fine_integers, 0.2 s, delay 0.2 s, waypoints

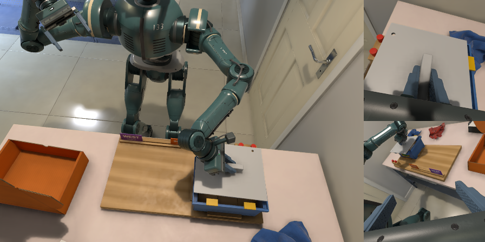R 267 -216 368, 49 68 -54, 67 -69 -26, 110. L 579 400 173, -2 72 -69, 100 4 1, 18. Base. Camera 906 240 868, -57 -4 -82, -14 99 5
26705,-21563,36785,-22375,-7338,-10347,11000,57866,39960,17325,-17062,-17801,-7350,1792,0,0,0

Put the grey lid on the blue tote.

26677,-21549,36753,-22370,-7338,-10347,11000,57818,40116,17304,-16888,-17905,-7286,1220,-4,-15,0
